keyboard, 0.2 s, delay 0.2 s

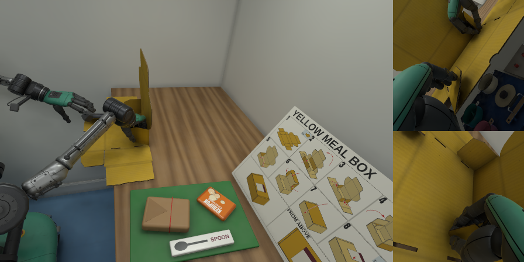R -166 532 652, 17 98 4, -6 -3 100, 0, tips 16 44 121, 21 57 125, 5 53 123, -12 54 122, -23 54 109. L -411 539 762, 46 87 20, -89 44 11, 96, tips 15 12 123, 21 -107 124, 4 -106 125, -12 -107 121, -28 -104 102. Base. Camera 1350, 8 58 81, 99 -13 0

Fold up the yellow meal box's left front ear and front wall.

L> d1 f1 index 0 1 1
